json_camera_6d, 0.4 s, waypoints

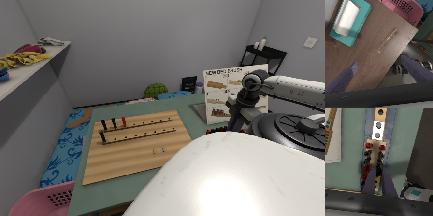R 304 114 598, 0 79 61, 25 60 -76, 15. L -566 310 39, 0 79 62, 57 -51 65, 128. Base. Head -55 38. Camera 1311, 0 -79 -62
{"right": {"position": [0.304, 0.114, 0.598], "rotation": [0.969, -0.154, 0.192, 0.246, 0.595, -0.765], "gripper": 0.015}, "left": {"position": [-0.566, 0.310, 0.039], "rotation": [-0.819, -0.354, 0.451, 0.573, -0.505, 0.645], "gripper": 0.128}, "base": [0.000, 0.000, 0.000], "head": [-0.960, 0.664]}

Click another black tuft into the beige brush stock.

{"right": {"position": [0.304, 0.126, 0.607], "rotation": [0.969, -0.156, 0.191, 0.246, 0.598, -0.763], "gripper": 0.006}, "left": {"position": [-0.566, 0.309, 0.039], "rotation": [-0.819, -0.354, 0.451, 0.574, -0.504, 0.645], "gripper": 0.128}, "base": [0.000, 0.000, 0.000], "head": [-0.960, 0.664]}
